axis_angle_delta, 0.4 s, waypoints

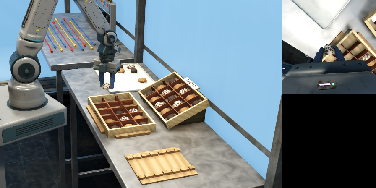R 406 -81 932, 1 0 -100, 43 -90 1, 38. Base. Camera -678 -1529 1706, 61 68 -41, 76 -65 4

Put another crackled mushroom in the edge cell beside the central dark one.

position: -9.2 -11.9 -0.4; rotation: -0.75 0.66 -0.02 0.3; gripper: 3.7
base: 0.0 0.0 0.0
